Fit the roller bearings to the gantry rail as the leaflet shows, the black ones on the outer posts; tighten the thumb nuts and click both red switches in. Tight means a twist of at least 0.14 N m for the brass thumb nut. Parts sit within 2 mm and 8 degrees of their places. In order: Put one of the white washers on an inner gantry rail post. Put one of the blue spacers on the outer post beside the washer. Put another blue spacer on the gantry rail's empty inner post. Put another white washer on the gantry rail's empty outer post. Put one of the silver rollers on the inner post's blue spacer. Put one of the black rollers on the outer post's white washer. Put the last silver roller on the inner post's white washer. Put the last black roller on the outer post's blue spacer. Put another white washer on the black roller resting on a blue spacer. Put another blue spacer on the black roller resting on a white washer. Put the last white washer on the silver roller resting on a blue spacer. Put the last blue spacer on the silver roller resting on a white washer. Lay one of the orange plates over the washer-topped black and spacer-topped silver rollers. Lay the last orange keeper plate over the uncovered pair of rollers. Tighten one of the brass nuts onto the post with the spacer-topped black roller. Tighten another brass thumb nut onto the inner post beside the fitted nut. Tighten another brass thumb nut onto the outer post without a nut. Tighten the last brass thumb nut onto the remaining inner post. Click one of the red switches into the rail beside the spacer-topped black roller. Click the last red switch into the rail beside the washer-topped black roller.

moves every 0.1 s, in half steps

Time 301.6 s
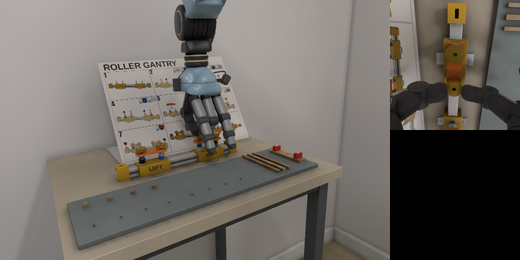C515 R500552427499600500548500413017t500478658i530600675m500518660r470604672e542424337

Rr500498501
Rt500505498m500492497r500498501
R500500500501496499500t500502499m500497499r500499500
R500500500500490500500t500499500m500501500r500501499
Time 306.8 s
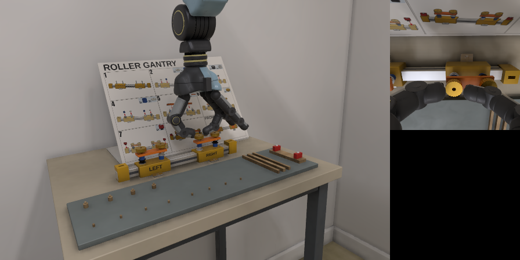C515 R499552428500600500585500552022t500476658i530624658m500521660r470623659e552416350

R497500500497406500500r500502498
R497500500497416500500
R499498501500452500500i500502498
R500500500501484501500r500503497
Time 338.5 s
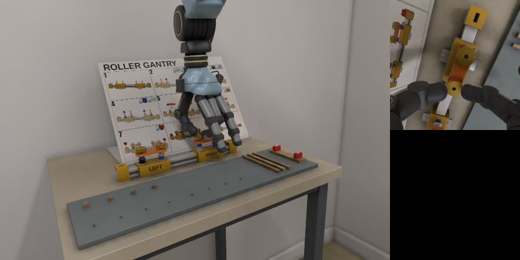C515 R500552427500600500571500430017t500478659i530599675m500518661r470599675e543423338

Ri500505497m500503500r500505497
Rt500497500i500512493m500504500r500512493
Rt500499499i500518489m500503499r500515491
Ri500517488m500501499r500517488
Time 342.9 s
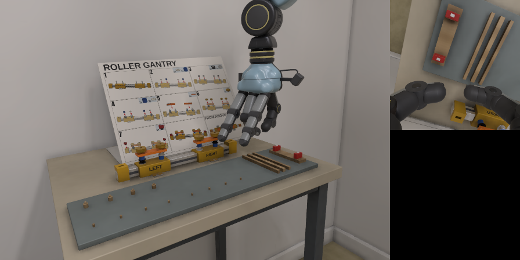C515 R540551427500600500437500422023t500476658i530625657m500522660r470625657e606399384

R523502498500432500500
R524504499500430500500
R521504499500430500500
R521506499499430501500
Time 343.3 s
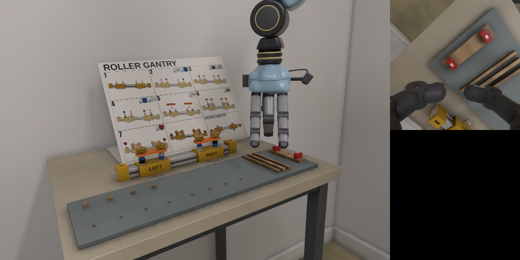C515 R545552427500600500484500401023t500476658i530625657m500522660r470625657e614400389

R521506499499430501500
R523506501500430500500
R518508499500430500500
R517514498500440500500e536524524
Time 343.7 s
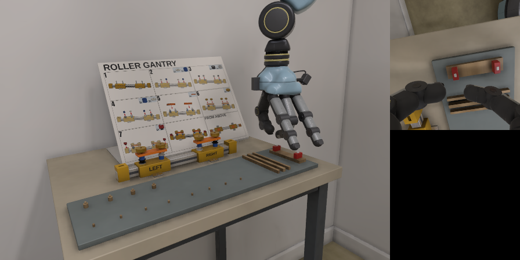C515 R549554427500600500535500406023t500476658i530625657m500522660r470625657e622403393

R513520499500458500500e525524521
R507518499500476500500e512516513
Re503508506
hold
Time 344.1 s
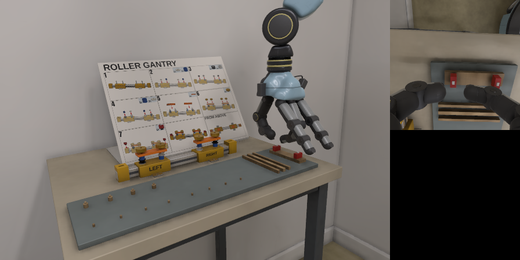C515 R551557427500600500549500413023t500476658i530625657m500522660r470625657e626407396

hold
hold
R501512501500498500500
R503522500500496500500
R503524500
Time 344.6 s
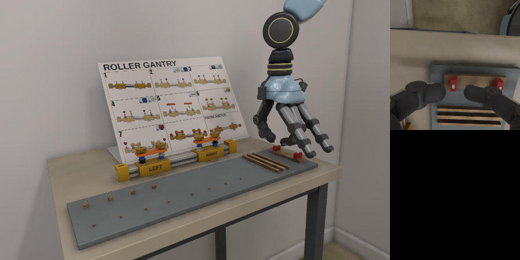C515 R551559427500600500551500414023t500476658i530625657m500522660r470625657e626409397

R501518499
R501512499
R500504500
hold
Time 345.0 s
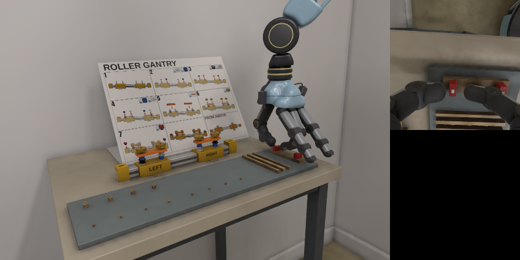C515 R551562427500600500551500414023t500476658i530625657m500522660r470625657e625410398

hold
Rt500502500m500498500
Rt500505500m500495500
Rm500495500
Rt500504500m500495500
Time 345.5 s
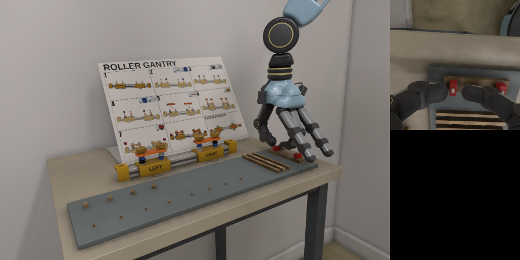C515 R551561427500600500551500414017t500478658i530625657m500519660r470625657e625410398

Rt500503500m500495500
Rt500503500m500495500
Rt500504500m500495500
Rt500504500m500495500
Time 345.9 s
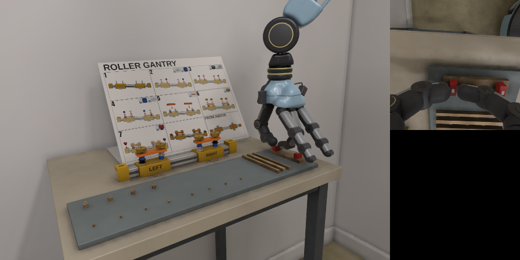C515 R551561427500600500551500414008t500482658i530625657m500513660r470625657e625410398

Rt500504500m500495500
Rt500500499m500499499
Rt500501498i500499501m500496497r500498502
Rt500502497i500496504m500495496r500495504
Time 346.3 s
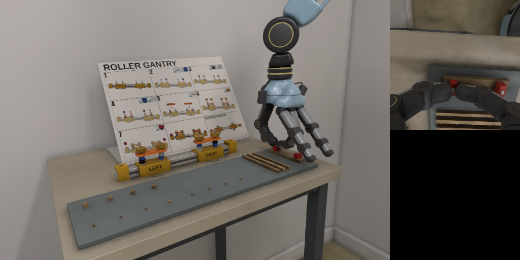C515 R551561427500600500551500414003t500484658i530624657m500510660r470624658e625410398

R500496500t500503498i500494505r500494505
R499474499i500493506m500495498r500493506
R492448497t500504498i500492506m500494497r500492506
R466434490t500505498i500492506m500493497r500492506
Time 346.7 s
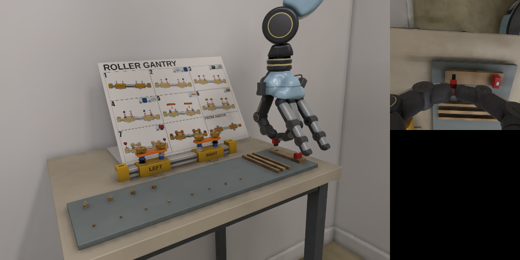C515 R550554427500600500551500414002t500484658i530615665m500510660r470614666e626407396

R434436482i500492505r500493505
R407458474i500492505r500492505
R396478474i500492505r500493505
R392492470t500505497i500492505m500492496r500494504
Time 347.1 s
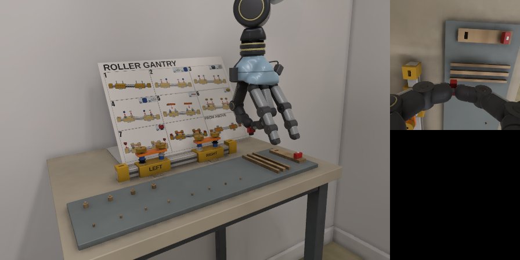C515 R530546422500600500551500414002t500484658i530605671m500510660r470606671e617405393

R392496470i500492504
R392496470r500501499
R392494470i500496502r500501499
R392496470500502500500i500495502r500499500e428538488
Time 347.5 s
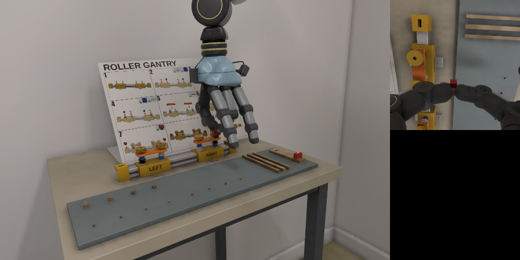C515 R508545416501600500551499414002t500484658i530598675m500510660r470605672e600411390

R393496471
R393498471r500496502
R392496470r500496502
R392496470
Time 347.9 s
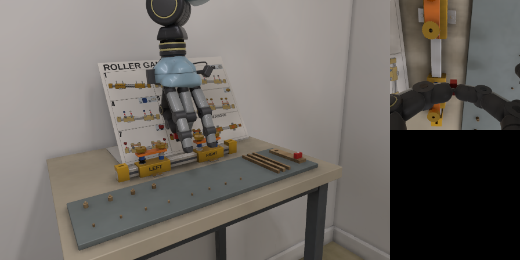C515 R485544410501600499550499413002t500484658i530594676m500510660r470600674e584420386

R393496471r500496502
R393498471
R395500470
R406518473
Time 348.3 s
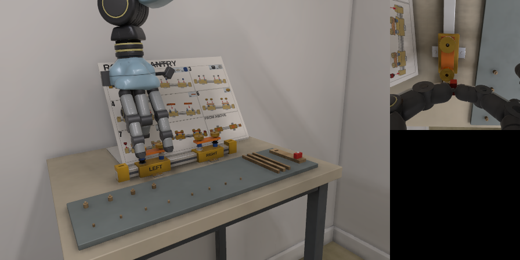C515 R462544404501600499550499413002t500484658i530594676m500510660r470597676e567432378

R423536479
R455544487
R485538495e486532497
R500520500e503512506
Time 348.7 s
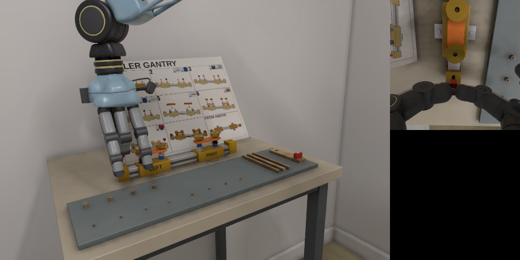C515 R454552401501600499550499413002t500484658i530594676m500510660r470597676e558444373

R501506501
R500500500501500501500
hold
hold
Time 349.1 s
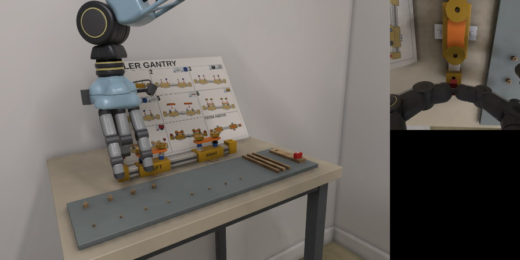C515 R454552402500600500550500413002t500484658i530594676m500510660r470597676e558444373

hold
hold
R499504499
R499508496
R500510497
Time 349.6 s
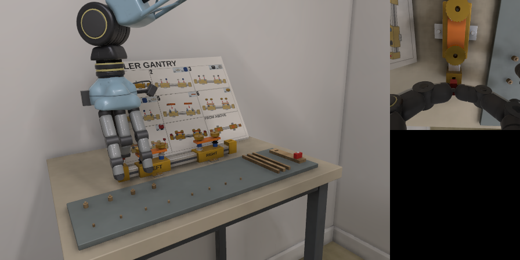C515 R454553401500600500550500413002t500484658i530594676m500510660r470597676e558444373

R501510499
R500510500
R500510500
R499508499
